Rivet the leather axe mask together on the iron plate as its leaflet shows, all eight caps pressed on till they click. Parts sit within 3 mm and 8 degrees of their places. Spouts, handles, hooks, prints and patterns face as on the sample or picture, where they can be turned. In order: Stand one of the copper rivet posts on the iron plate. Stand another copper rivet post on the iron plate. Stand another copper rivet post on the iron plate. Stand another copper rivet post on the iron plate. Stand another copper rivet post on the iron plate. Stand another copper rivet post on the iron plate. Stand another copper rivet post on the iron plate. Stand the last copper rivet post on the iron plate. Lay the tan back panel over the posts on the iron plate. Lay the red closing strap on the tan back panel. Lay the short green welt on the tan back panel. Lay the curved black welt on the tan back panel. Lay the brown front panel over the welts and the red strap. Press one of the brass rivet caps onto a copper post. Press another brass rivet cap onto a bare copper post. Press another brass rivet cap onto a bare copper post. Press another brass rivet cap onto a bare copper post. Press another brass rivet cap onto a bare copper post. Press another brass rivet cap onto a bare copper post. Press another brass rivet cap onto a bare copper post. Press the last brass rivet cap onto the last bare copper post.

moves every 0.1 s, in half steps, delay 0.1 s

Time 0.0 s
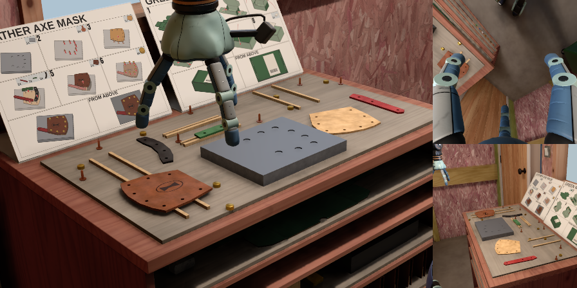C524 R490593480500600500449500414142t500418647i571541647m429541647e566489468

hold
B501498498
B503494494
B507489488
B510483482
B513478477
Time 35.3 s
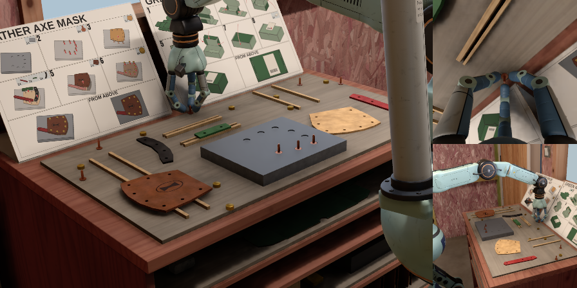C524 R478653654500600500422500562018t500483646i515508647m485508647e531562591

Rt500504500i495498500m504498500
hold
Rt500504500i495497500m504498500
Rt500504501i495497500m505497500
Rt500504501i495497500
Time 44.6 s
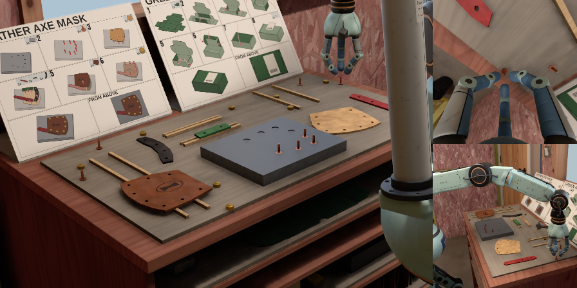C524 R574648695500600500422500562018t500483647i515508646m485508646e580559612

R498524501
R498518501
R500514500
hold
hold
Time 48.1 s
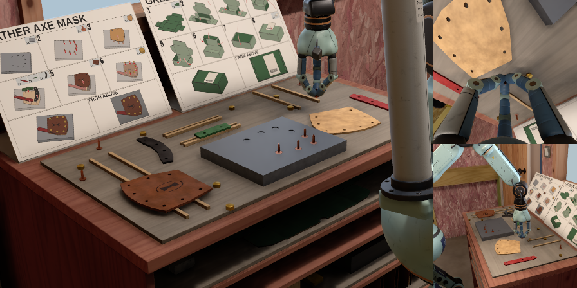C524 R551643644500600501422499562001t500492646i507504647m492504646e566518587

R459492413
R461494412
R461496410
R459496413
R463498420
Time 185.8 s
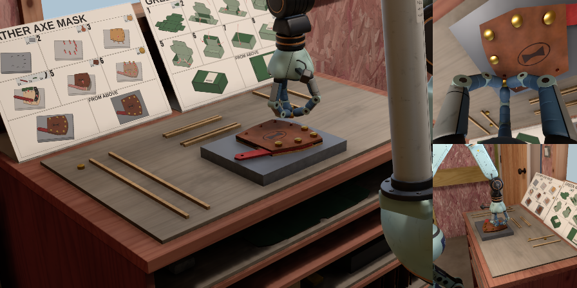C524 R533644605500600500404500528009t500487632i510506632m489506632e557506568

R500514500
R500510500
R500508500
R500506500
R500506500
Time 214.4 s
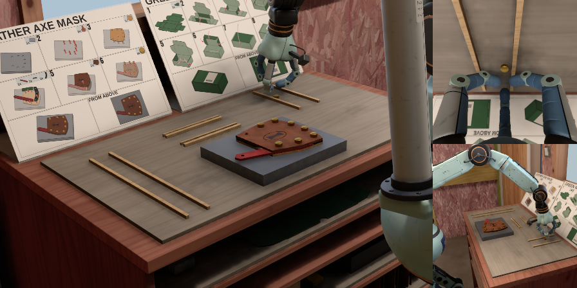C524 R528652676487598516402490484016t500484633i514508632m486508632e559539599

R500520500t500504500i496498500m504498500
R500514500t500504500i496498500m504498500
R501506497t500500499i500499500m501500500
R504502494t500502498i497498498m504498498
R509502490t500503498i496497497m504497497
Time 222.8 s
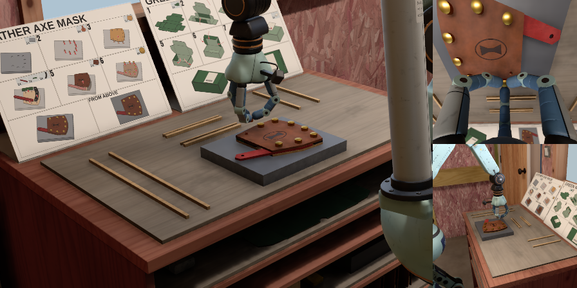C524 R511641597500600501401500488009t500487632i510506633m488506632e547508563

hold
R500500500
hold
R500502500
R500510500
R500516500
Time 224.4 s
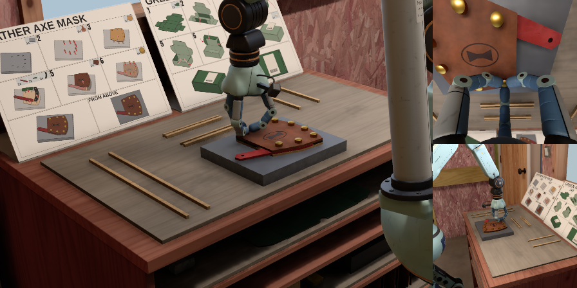C524 R509647595500600500401500488009t500487633i510506633m488506632e544511565

R500520500
R500522500t500502499i496498498
R500522500t500503499
Rm504498499
hold
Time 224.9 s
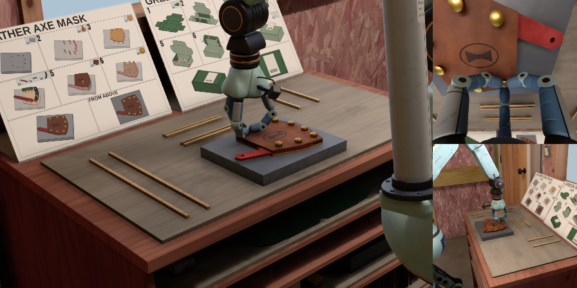C524 R509648595500600501401500488010t500487630i510506631m488506631e543512566

hold
R500512500t500502500i498499499m502499499
R500504500t500499500i499500500m501500500
R500502500t500498500i502501500m498501500
R500502500t500495500i504502500m496502500
R502498499t500495500i505503500m495503500
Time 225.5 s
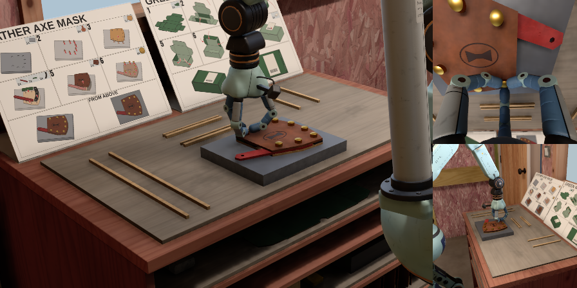C524 R509648595500600500401500488011t500486630i511506630m488507631e544512565

R500494500i505503501m496502501
Rt500497501i504502501m497502501
R500498500
Rt500498502i502501501m499501501
Rm499501501
Rt500499501i501501501
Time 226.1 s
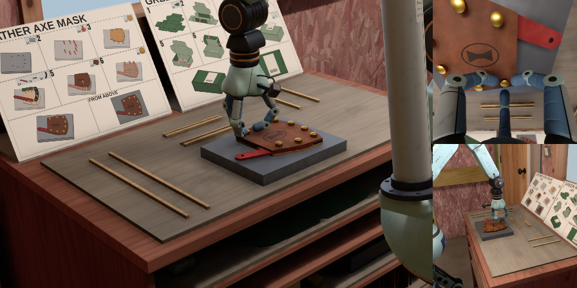C524 R509647595500600500401500488025t500480633i517510632m482510632e544511565

hold
R500498500
R500490500
R500478500
R501462497
R503446497t500494500i505503500m495503500
R504430494t500487503i516509508m485509508
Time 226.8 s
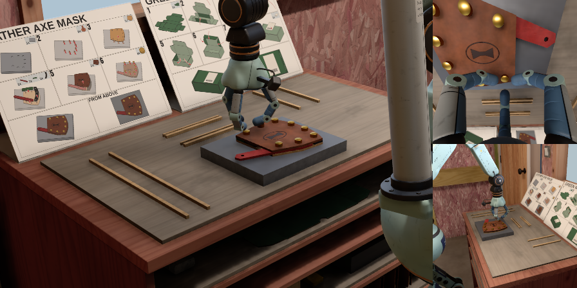C524 R509643595500600500401500488025t500479633i518510632m482510632e546508563

R507418491t500481511i522513514m478513514
R511414489t500480513i519511513m481511513
R510418487
R508436488i504502502
R507454491
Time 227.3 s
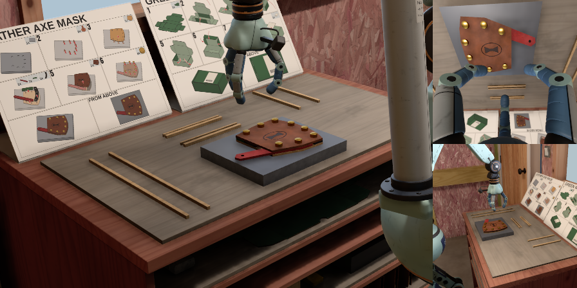C524 R511621593500600501401500488076t500456645i541524646m459523646e558497552

R505476496
Rt500498500
hold
hold
hold
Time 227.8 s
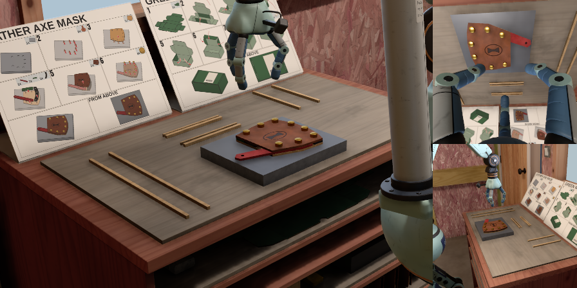C524 R512615591500600500401500488080t500453647i541524647m458524647e562495549

hold
hold
hold
hold
hold
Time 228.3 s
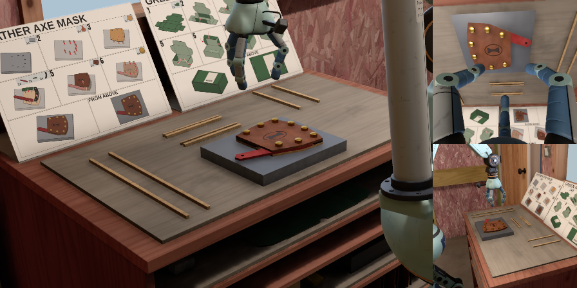C524 R512615591500600500401500488080t500452647i541524647m458524647e562495549

hold
hold
hold
hold
hold
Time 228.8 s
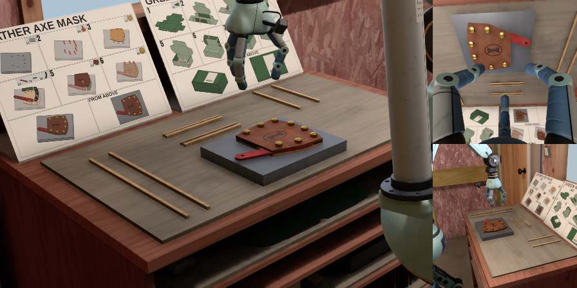C524 R512615591500600500401500488080t500452647i541524647m458524647e562495549

done
